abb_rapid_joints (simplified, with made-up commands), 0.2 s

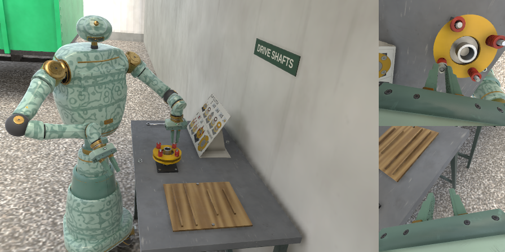R joints 45 55 -78 123 30 -78 -80, 455 -219 112, 71 4 -71, 6 -100 0, 33. L joints 49 31 -49 97 103 -134 -117, 462 191 133, 0 1 -100, -56 -83 -1, 16. Torso joints 425. Base. Camera 1398 -995 890, -53 74 -40, 78 61 10
T_ROB_R: MoveAbsJ [45.4,55.0,-77.7,123.3,30.1,-78.3,-79.9], v10, fine, tool0;
T_ROB_R: g_MoveTo 32.8;
T_ROB_L: MoveAbsJ [48.5,30.5,-49.1,97.3,102.6,-134.3,-117.1], v10, fine, tool0;
T_ROB_L: g_MoveTo 16.5;
Set_torso [424.8];
Set_base [0.0,0.0,0.0];

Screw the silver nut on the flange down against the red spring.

T_ROB_R: MoveAbsJ [45.3,55.0,-77.8,123.1,30.0,-78.1,-79.9], v10, fine, tool0;
T_ROB_L: MoveAbsJ [46.6,29.0,-46.2,97.2,102.2,-136.9,-144.7], v60, fine, tool0;
T_ROB_L: g_MoveTo 13.5;
Set_base [0.1,-0.1,0.0];
